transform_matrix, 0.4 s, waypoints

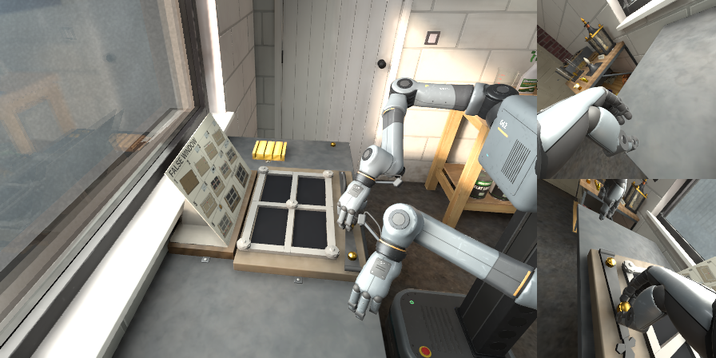R 548 103 33, 1 1 -100, 65 76 2, 17, tips 17 29 124, 25 62 124, 6 63 125, -13 42 56. L 548 399 56, 1 0 -100, -49 -87 0, 32, tips 16 -23 124, 26 -71 125, 6 -71 124, -13 -40 66. Base. Camera 704 862 718, 12 -81 -57, -99 -13 -1
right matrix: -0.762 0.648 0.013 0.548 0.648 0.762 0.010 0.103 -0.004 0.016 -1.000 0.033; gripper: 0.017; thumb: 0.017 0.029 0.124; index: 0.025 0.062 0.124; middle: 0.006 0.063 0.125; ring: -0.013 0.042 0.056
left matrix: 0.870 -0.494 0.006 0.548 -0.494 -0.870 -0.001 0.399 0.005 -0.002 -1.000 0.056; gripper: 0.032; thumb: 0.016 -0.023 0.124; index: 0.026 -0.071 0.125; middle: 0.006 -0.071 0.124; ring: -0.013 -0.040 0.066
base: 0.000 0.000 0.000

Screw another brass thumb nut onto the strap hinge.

right matrix: -0.761 0.648 0.012 0.548 0.648 0.761 0.010 0.103 -0.003 0.016 -1.000 0.029; gripper: 0.002; thumb: 0.018 0.042 0.120; index: 0.025 0.058 0.123; middle: 0.006 0.056 0.122; ring: -0.013 0.042 0.057
left matrix: 0.870 -0.494 0.006 0.548 -0.494 -0.870 -0.001 0.398 0.005 -0.002 -1.000 0.056; thumb: 0.017 -0.023 0.124; index: 0.026 -0.070 0.125; ring: -0.013 -0.040 0.067
